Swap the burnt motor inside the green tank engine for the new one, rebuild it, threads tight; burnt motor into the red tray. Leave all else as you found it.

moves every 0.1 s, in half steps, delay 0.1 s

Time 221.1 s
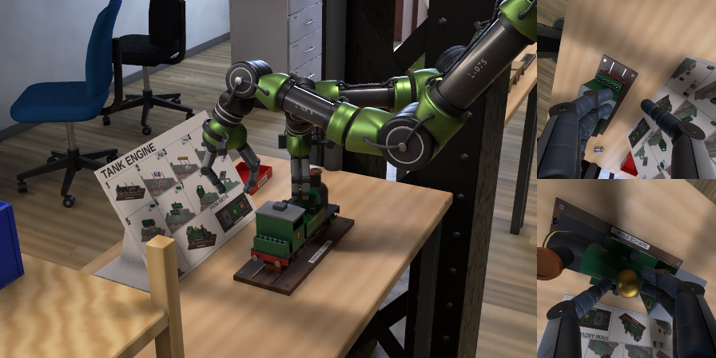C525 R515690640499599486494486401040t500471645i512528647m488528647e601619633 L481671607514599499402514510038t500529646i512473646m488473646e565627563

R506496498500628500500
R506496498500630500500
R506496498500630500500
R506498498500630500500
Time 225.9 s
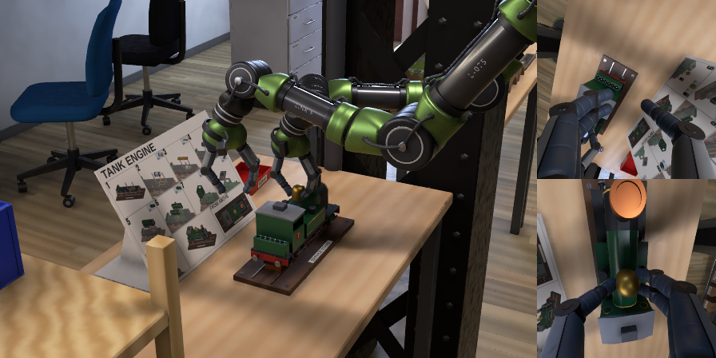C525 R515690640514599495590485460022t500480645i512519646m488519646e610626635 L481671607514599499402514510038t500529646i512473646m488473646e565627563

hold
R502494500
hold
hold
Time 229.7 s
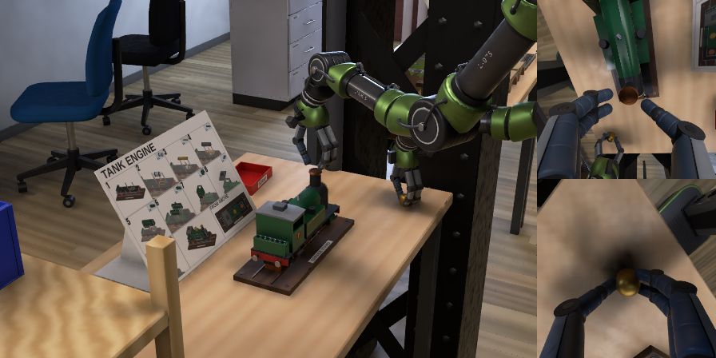C525 R587724697506599488539487409022t500480644i512519646m488519646e658642638 L526680660509599490431514571038t500529646i512473646m488473646e581626581

R498498496
R498498496
hold
hold
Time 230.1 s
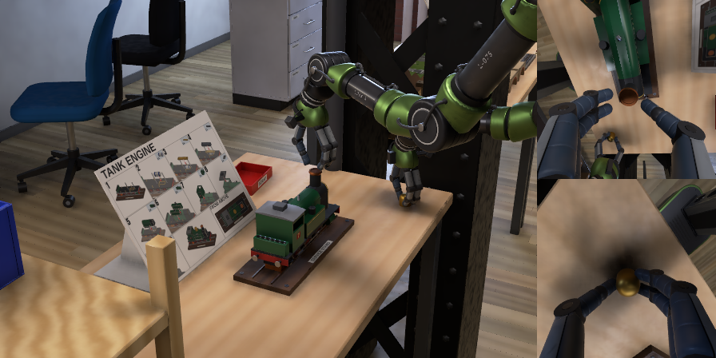C525 R586724697506599488539487409022t500480644i512519646m488519646e658642638 L526680659509599490431514571038t500529646i512473646m488473646e581627581

hold
Rt500511497i500491497m500491497 L502510500
R500496498t500504499i500497499m500497499 L502520500
Rt500499500i500501500m500501500 L502532500
R500492498t500498500i500502500m500502500 L500538500
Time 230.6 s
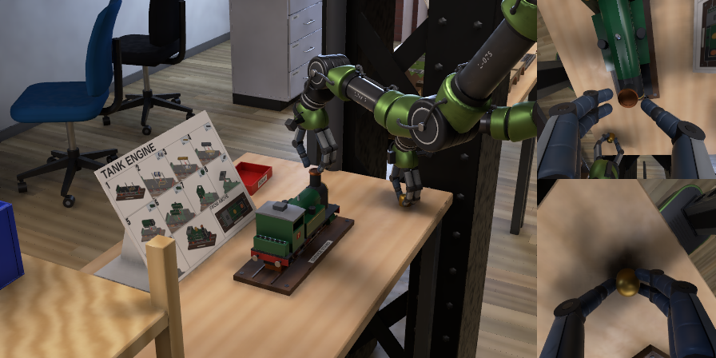C525 R586724697506599488539487409023t500479645i512520646m488520646e658642638 L526682660510599490431514571038t500529646i512473646m488473646e581626581

R502482498t500497500i500503500m500503500 L500536498
R502468498t500496500i500504500m500504500 L500528498
R502454498t500493500i500507500m500507500 L500518496
R502446496 L502512496
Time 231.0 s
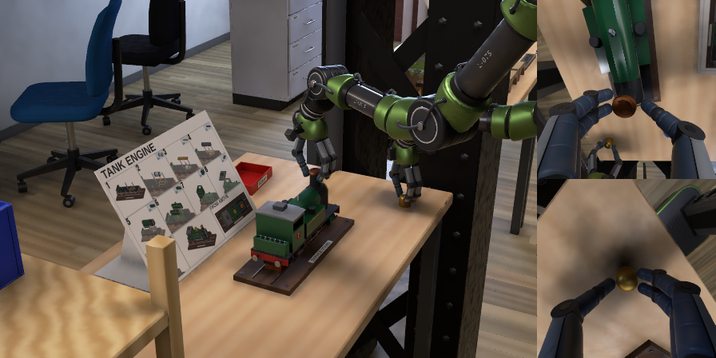C525 R586720697506599488539487409031t500475645i512524646m488523646e658642638 L525689660510599490431514571038t500529646i512473646m488473646e581626581

R500450498
R500460498
R500476498
hold
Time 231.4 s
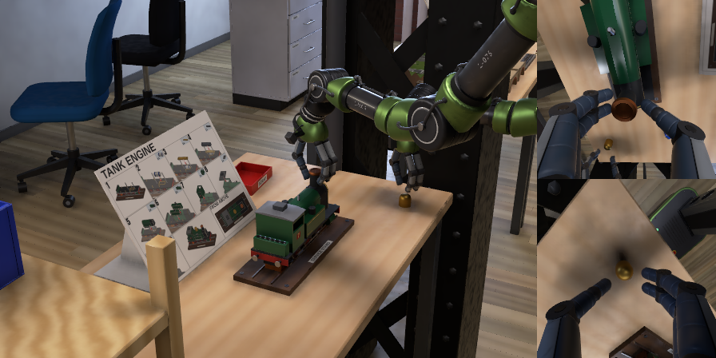C525 R586712697506599488539487409041t500470645i512529646m488528646e660643637 L526690660509599490431514571038t500529646i512473646m488473646e581626581

hold
hold
Rt500495500i500505500m500505500 L500500498t500496500i500504500m500504500
Rt500487500i500513500m500513500 Lt500488500i500512500m500512500
Rt500479500i500521500m500521500 L500502498500498500500t500488500
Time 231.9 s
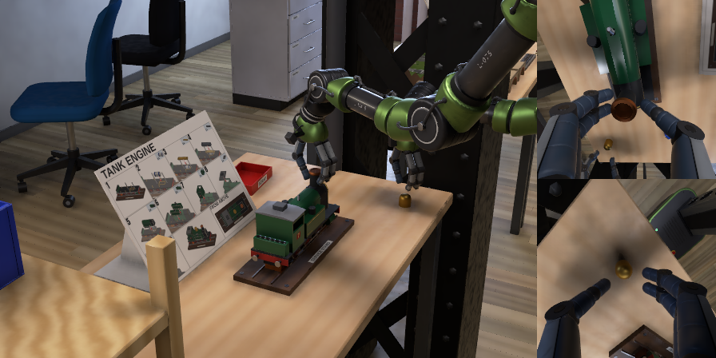C525 R586712696506599488539487409046t500468645i512531646m488531646e660643637 L526690660509599490431514571034t500526646i512475646m488475646e581626581

Rt500475500i500526500m500526500 Lt500497499i500502499m500502499
Rt500480500i500520500m500520500 Lt500487495i500510497m500509497
L502500498500498500500t500477488i500518492m500518492
Rt500495500 Lt500471484i500524490m500523490
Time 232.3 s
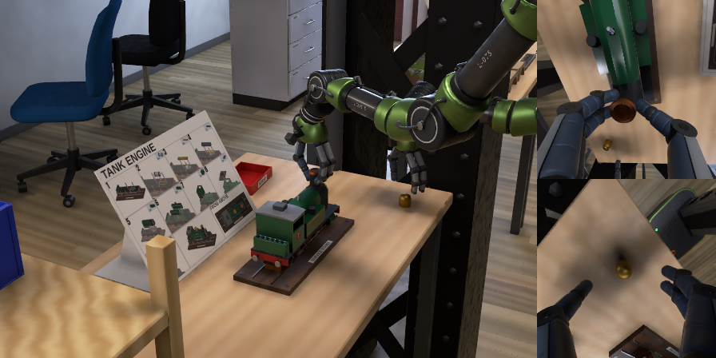C525 R586712696506599488539487409098t500442645i512557647m488557647e660643637 L525690660510599490430514570018t500518645i512482646m488483646e581626581

L502498496500496500500t500473486
L502498496500490500500
L502496496500482500500
L502496496500466500500
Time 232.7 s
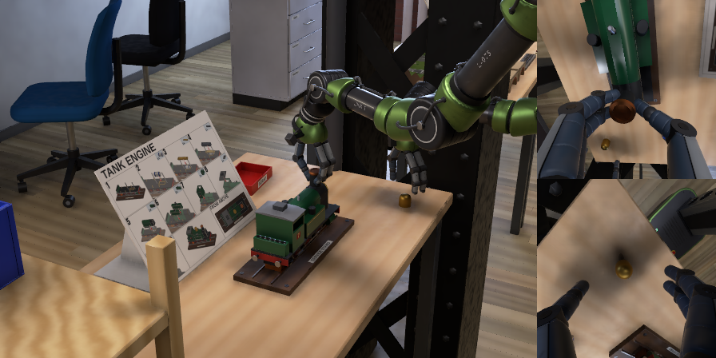C525 R586712697506599488539487409103t500439645i512559647m488559647e660643637 L525691660510599490428514568016t500516644i512483646m488484645e581626582

L502496494500448500500
L502498494500418500500
L502498492500390500500
L502496492500372500500
